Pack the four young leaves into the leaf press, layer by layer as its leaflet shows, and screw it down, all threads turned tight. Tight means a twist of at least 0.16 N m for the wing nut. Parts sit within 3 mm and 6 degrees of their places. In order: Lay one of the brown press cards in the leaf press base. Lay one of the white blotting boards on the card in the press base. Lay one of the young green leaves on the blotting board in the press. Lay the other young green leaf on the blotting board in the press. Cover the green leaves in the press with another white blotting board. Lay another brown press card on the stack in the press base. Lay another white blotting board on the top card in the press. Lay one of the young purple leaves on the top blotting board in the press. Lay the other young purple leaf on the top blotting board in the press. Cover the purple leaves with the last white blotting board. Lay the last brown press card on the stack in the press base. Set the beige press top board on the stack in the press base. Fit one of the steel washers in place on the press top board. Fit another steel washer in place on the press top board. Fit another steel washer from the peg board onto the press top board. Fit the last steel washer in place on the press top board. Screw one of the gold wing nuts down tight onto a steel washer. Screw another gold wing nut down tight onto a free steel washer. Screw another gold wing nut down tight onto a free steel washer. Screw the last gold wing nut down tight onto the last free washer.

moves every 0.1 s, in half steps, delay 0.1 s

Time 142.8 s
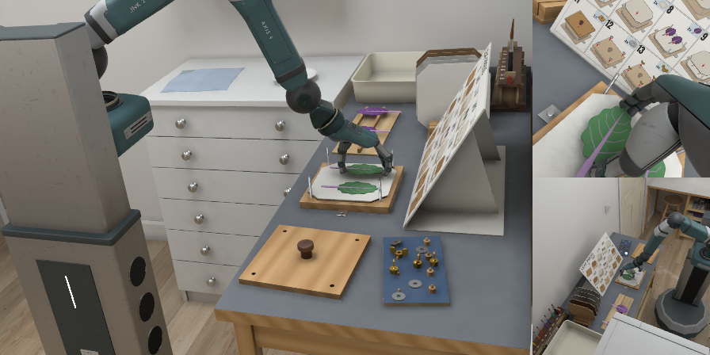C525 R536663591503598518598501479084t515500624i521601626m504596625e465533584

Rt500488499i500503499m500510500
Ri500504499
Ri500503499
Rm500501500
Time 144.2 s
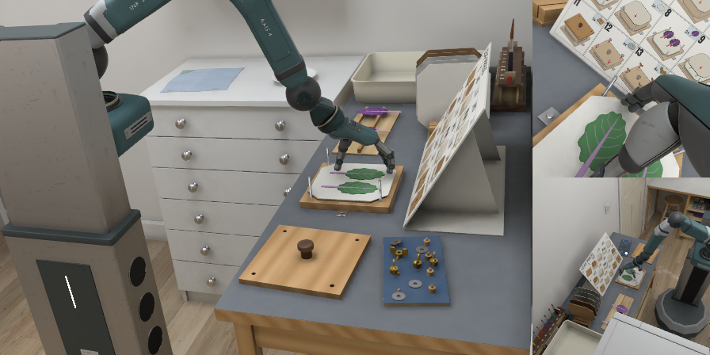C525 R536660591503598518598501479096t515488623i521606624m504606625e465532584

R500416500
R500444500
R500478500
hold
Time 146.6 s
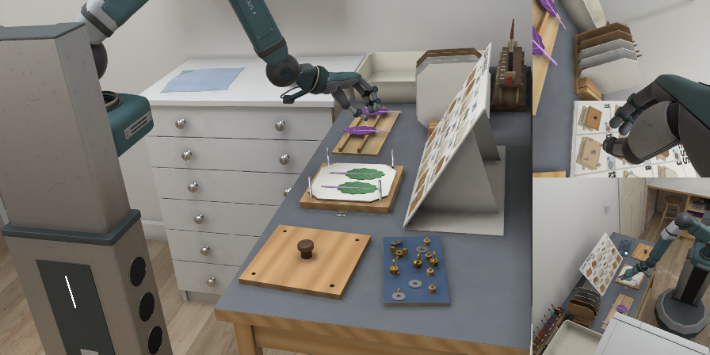C525 R544637616558579478569468565014t515532624i521560625m504561625e457524597

R505492532475480477500
R505494532475482477500
R507494532475484477500
R507494532475484477500
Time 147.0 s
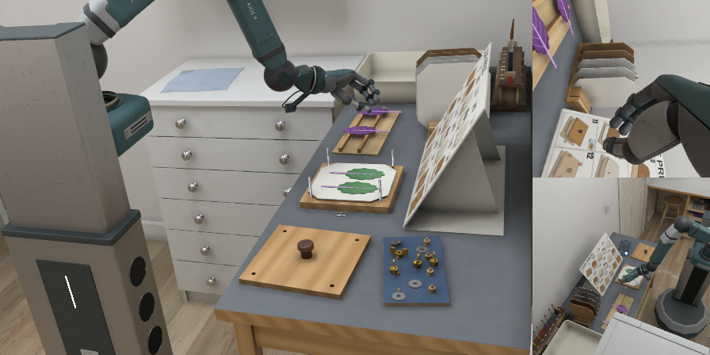C525 R546635622573563474554470579013t515532624i521559625m504561625e459527601

R505492532475484475500
R505492532475486475500
R507494532477486475500
R509494532475488473500
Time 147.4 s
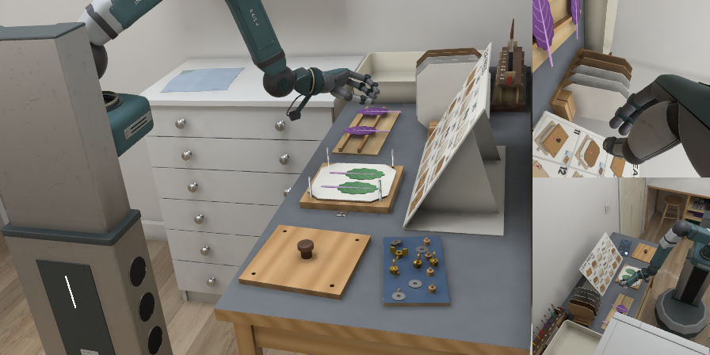C525 R547633629585545473540477589013t515532624i521559625m504561625e460530605

R507494530475488473500
R507494532475490473500
R507494532475490473500
R509496536475492473500
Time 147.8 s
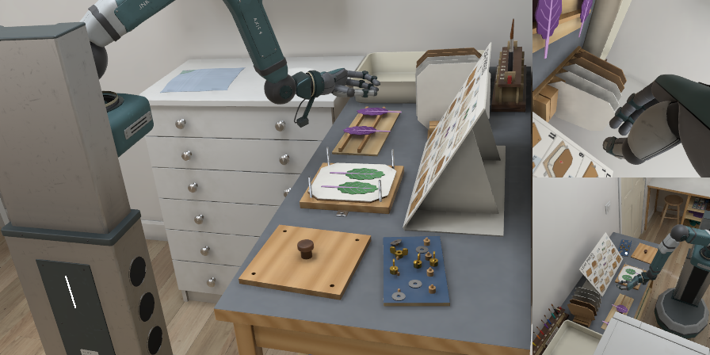C525 R549631635594522474529487595013t515532624i521559625m504561625e462536609

R513498542477492473500
R518506558479490473500
R524514573481490476500
R534528583488490486500
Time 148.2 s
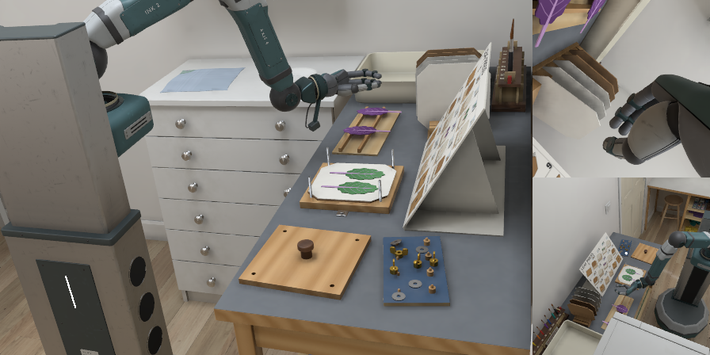C525 R553630645598500478522497598013t515532624i521559625m504561625e464544614

R546540577496492494500
R559548546500498498500
R564546516500502500500
R544530501
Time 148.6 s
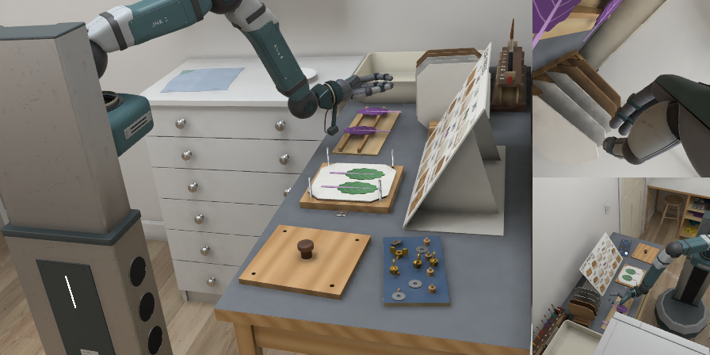C525 R564638657598494481519500598013t515532624i521559625m504561625e467559619

hold
hold
R498498500500500502500
hold
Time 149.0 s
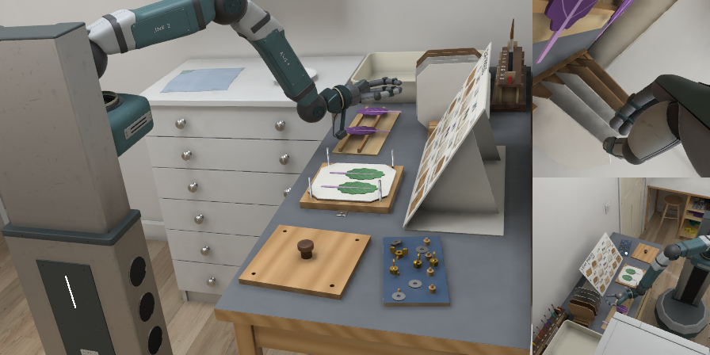C525 R568641657598494481519500598013t515532624i521559625m504561625e468565619

R506500500t500501500i500499500
R532498499498502502500t500506499i500497499m500498499
R558498498498504502500t501510497i499494498m500497498
R564498494498504502500m500497498
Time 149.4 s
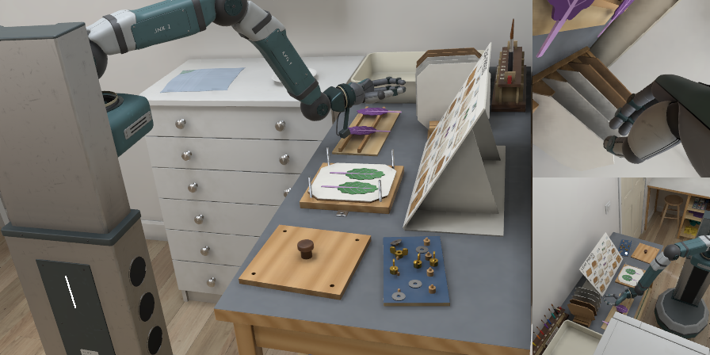C525 R570641657598495480520501598011t516534624i521558624m504561625e469565618

R552500493498504502500t499496502i500504502m500501501
R530498493
R512500498
Ri500502500m500503501
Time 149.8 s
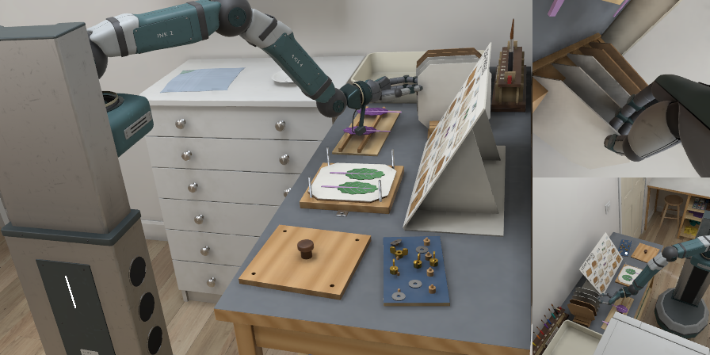C525 R581640655597495477523502597010t515534624i521559625m504559624e470571616

Rt500502500i500499500m500501501
Rt501507498i500496499m500500501
Rt501514495i500491497m500498499
Rt502519493i499488496m500495498
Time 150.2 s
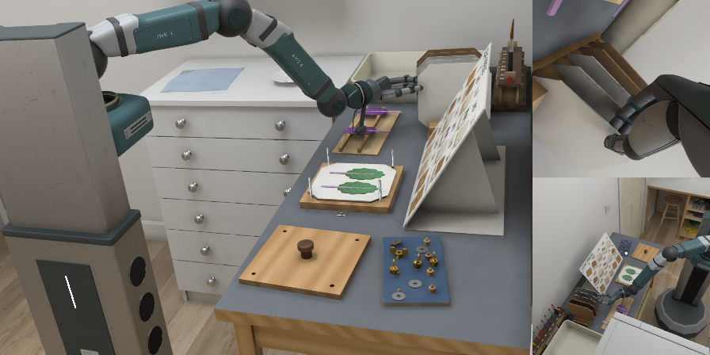C525 R581640656597495477523502597005t515537624i521558625m504558625e470571616

Rt502517494i499489496m500495498
R500500500t504527486i499482491m500492496
R500500502t505530483i499479489m500491495
Rt505531482i500478488m501491495
R500500502t505530483i500478489
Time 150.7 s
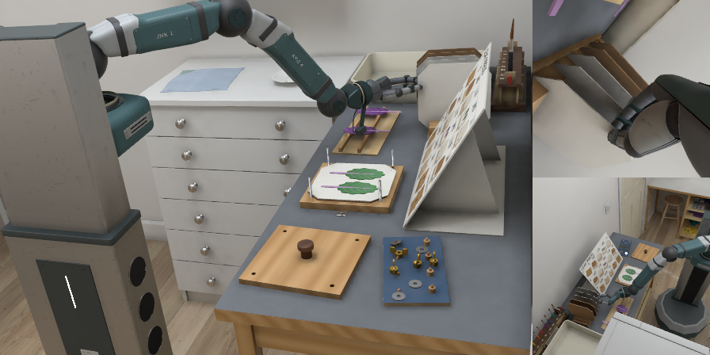C525 R581640656597496477523502597000t515543622i519554624m504555623e470571616

Rm501491496
hold
R500496500
R500474500
